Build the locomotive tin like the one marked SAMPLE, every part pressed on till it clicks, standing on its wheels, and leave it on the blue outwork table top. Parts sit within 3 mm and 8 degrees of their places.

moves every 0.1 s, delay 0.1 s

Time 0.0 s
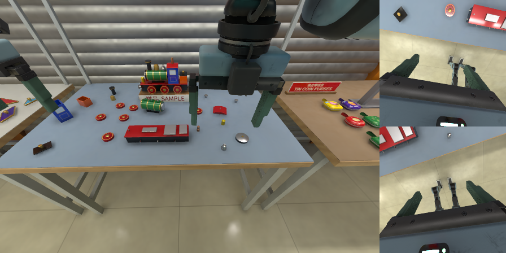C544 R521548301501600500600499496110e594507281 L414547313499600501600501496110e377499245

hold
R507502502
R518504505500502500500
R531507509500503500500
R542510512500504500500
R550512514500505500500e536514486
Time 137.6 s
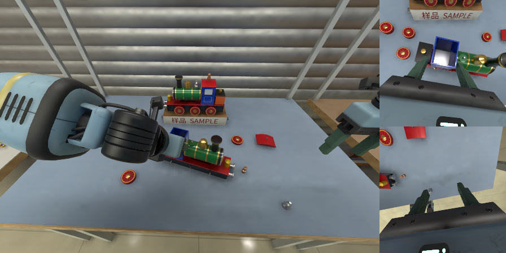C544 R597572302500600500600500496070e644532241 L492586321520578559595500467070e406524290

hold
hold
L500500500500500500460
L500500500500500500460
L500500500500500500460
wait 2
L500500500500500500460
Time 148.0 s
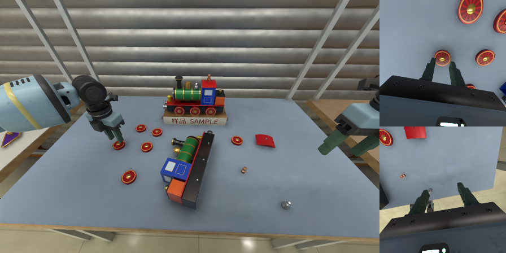C544 R597573302500600500600500496070e644532241 L429606341499600500595501469034e385546280

L499514499
L500507500
L500502500
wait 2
L500502500500500500466
hold
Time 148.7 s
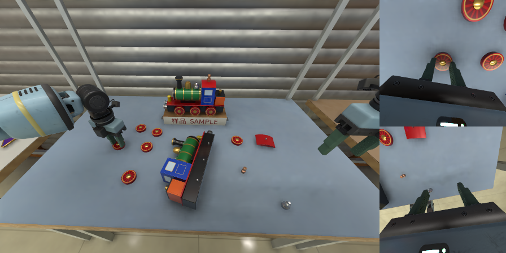C544 R597573302500600500600500496070e644532241 L429612341500600500595500469034e385548280

hold
hold
hold
hold
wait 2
L505492499499503500500
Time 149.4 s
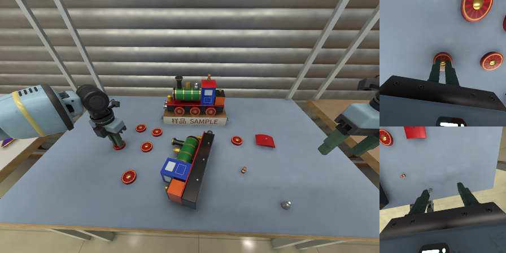C544 R597573302500600500600500496070e644532241 L429612341500600500595500469014e385548279

L513482498499508500500e505489505
L531477496500516500500e512488511
L547479494500524500500e520489516
L555481493500528499500
L557482493500528498500
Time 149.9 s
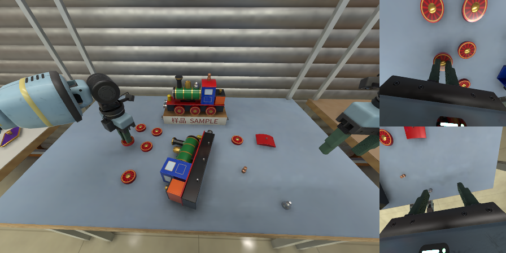C544 R597572302500600500600500496070e644532241 L445602339500600500582500443014e390544284

L558485492500529499500
L557485492500529499500e535493519
L557485492500528499500e540491519
L557486492500528499500e541491516
L558486493500528499500
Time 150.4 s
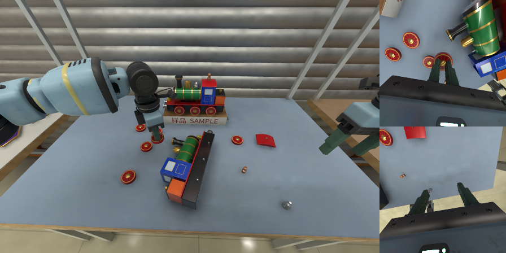C544 R597572302500600500600500496070e644531241 L476593335501600499541499409014e408539294

L558487493500528498500
L559490492500529498500
L558490492501528498500e548494506
L556492492501527499500
L550495493501524499500
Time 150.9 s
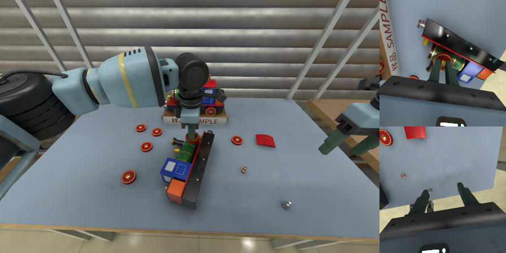C544 R597572302500600500600500496070e644531241 L508587331503600498488499401014e434537300

L533505496501516499500
L516514498501508499500
L504512500500503499500
L500504500
hold
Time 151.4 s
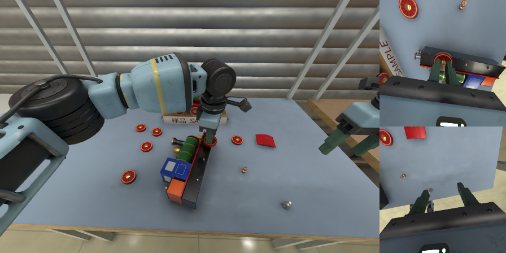C544 R597572302500600500600500496070e644532241 L521591329504600498467500406014e448539300

hold
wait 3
L499502502
L498503504
L498504504
L499504502
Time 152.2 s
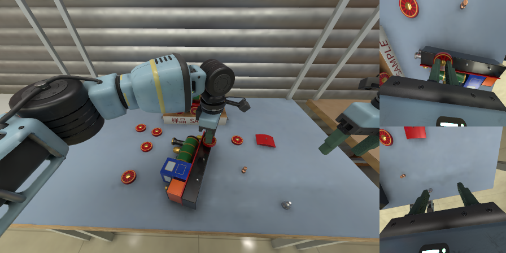C544 R597572302500600500600500496070e644532241 L520591330504600498467499405014e448540300

L500505500
L500505500
L500505500
L500504500
L500503500
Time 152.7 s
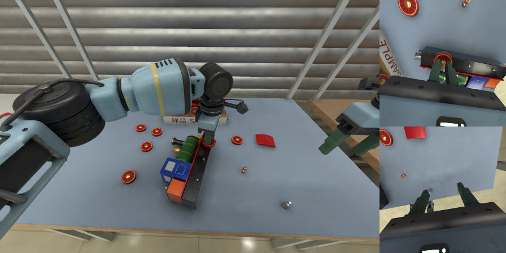C544 R597572302500600500600500496070e644532241 L520594330504600498467499406014e448541300

L500501500
hold
hold
L500502500
L500505500
L500506500
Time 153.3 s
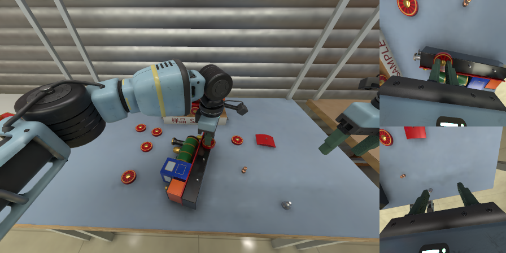C544 R597572302500600500600500496070e644532241 L520595330504600498467500405014e448542300

L500509500
L500511500
L500514500
L500516500
L501518500e501505500
L500519500
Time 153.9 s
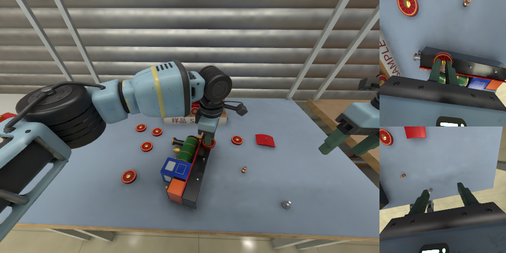C543 R597572302500600500600500496070e644532242 L520595331505600499467500405013e448542301

L500517500
L500511500
L500505500
L500501500
L500497500
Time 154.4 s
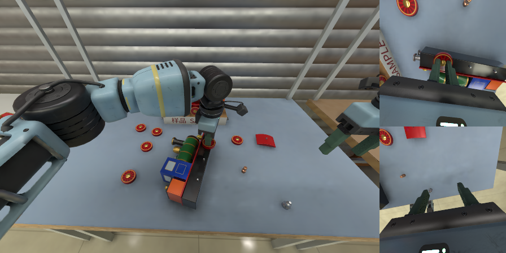C544 R597572302500600500600500496070e644532241 L520595330504600499467500406014e448541301

hold
L500497500
hold
hold
hold
L499500500500500501516
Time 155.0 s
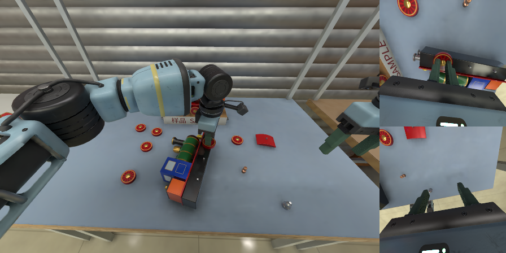C544 R597572302500600500600500496070e644531241 L520594330504600499467500406014e448541300

L500502500
hold
hold
hold
hold
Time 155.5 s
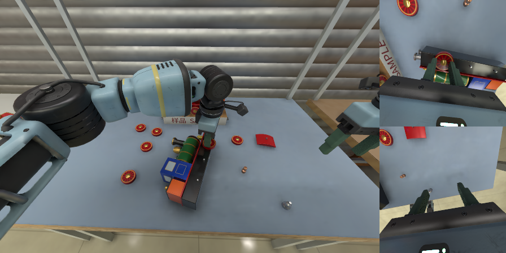C544 R597572302500600500600500496070e644532241 L520595330504600499467500405030e448541300

hold
L493493503
L483487508
L468488516
L455495522500499501500e468497500
L447500527e465498499
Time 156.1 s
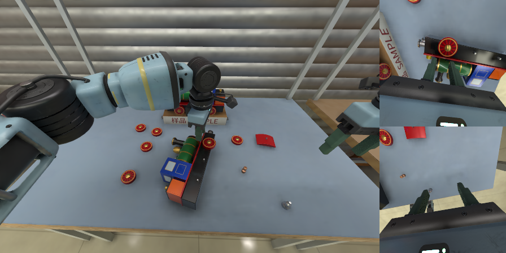C544 R597572302500600500600500496070e644532241 L510591335503600499467500405030e442540301

L446502527500500501500e465500497
L447503526500500501500e470501497
L446503527e472502496
L446504527500499501500e476502496
L446505527e478503495
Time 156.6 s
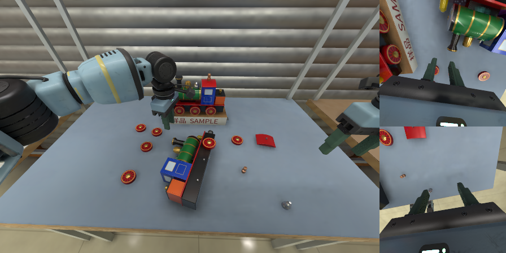C544 R597572302500600500600500496070e644532241 L480592350502600499468500405030e424540299

L447506527501500501500e482504496
L447507527501500501500e486505497
L449510526e491505498
L454512523501499501500
L469516515
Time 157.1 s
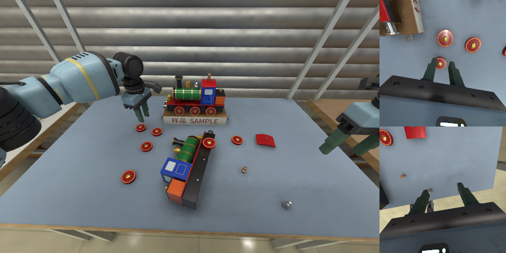C544 R597572302500600500600500496070e644532241 L454596363501600499469499405030e415542297

L487519507500500501500
L497513502
hold
hold
hold
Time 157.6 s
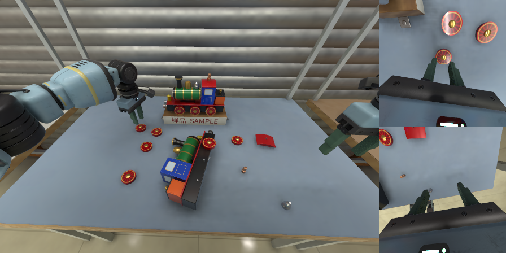C544 R597572302500600500600500496070e644532241 L446602367500600499469499405030e415546297

hold
L500510499500500500504
L499520498
L499523498
L499519499
L500512500
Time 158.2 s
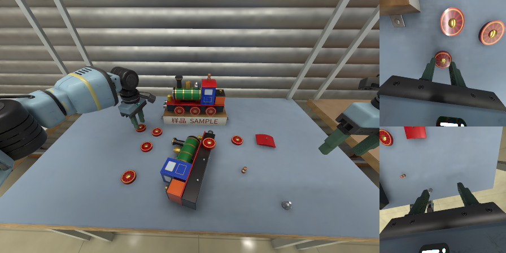C544 R597572302500600500600500496070e644532241 L445609366500600499469499405034e415549297

L500504500
hold
L500502500500500500500
L500502500500500500466
hold
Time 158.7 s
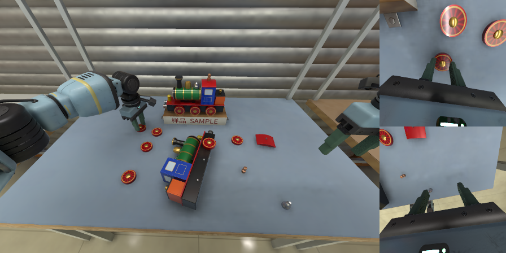C544 R597572302500600500600500496070e644532241 L445612366500600500469500405034e414551297

hold
hold
hold
hold
L504492496
L510483491e496488500
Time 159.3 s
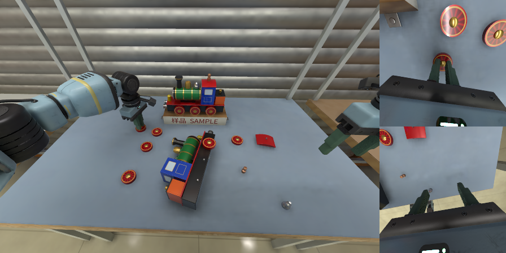C544 R597572302500600500600500496070e644532241 L445611366500600500469500405014e414551296

L522477483
L534479473
L541481468499501499500
L543482467
L544483466e505489501
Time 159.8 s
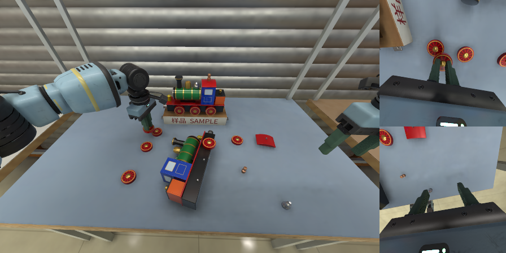C544 R597572302500600500600500496070e644532241 L459601355500600500469500405014e411545296

L544484465499500499500e510487503
L544485465499501499500
L544485466
L545488465499501499500
L545487466
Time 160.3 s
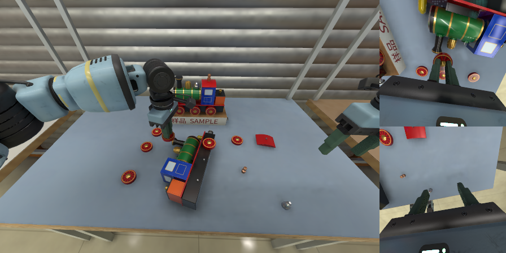C544 R597572302500600500600500496070e644532241 L486592335501600499468500405014e418540297

L544488466500500499500e527490505
L544489466500500499500
L542491467
L538495470499501499500
L525506480
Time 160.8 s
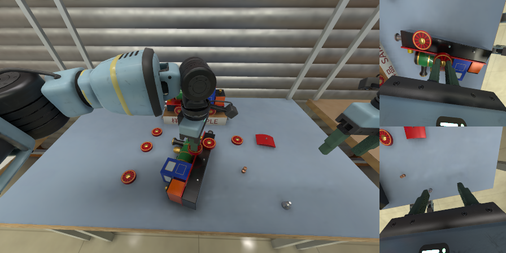C544 R597572302500600500600500496070e644532241 L510586317503600499467500406014e433536300

L511515492
L502512498
L500504500500500499500
hold
hold
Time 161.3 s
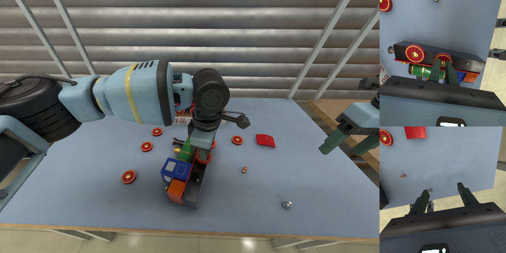C544 R597572302500600500600500496070e644532241 L515590313504600498467500406014e438539301

hold
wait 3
L500502500
L501504500
L501505500
L500504500
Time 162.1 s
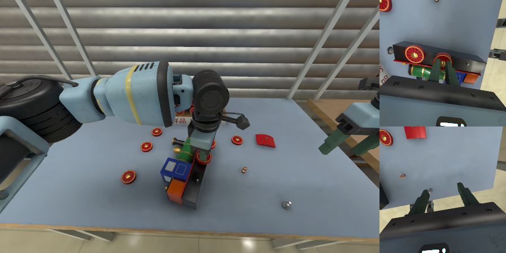C544 R597572302500600500600500496070e644532241 L515591313504600498467500406014e438539301

L500504500
L500504500e500498500
L500505500
L500504499
L500503500
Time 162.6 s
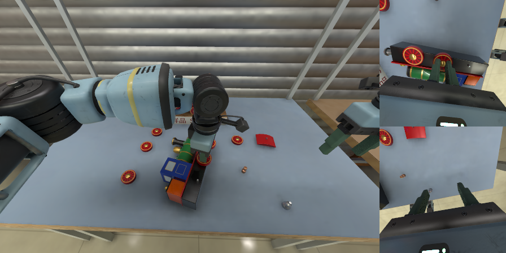C544 R597572302500600500600500496070e644532241 L515594313504600498467500406014e438539301

L500501500
hold
hold
L500502500
L500505500
L501507500
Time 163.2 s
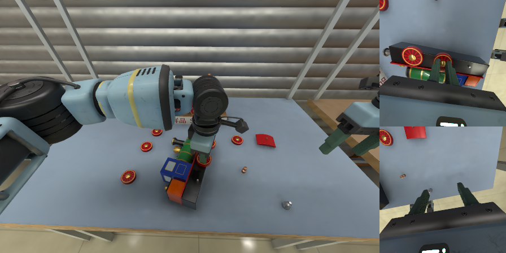C544 R597572302500600500600500496070e644532241 L515594313504600498467500406014e438540301

L500508500
L500511500
L500513500
L500516500
L500518500
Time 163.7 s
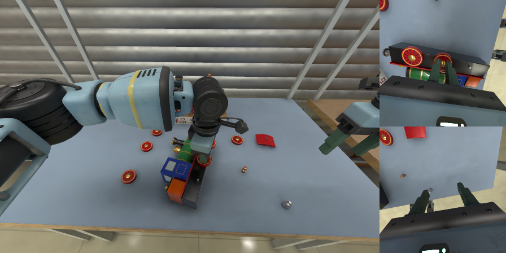C543 R597572302500600500600500496070e644532241 L515595313504600499467501406014e438540301

hold
L500517500
L500511500
L500505500
L500501500
L499497500
hold
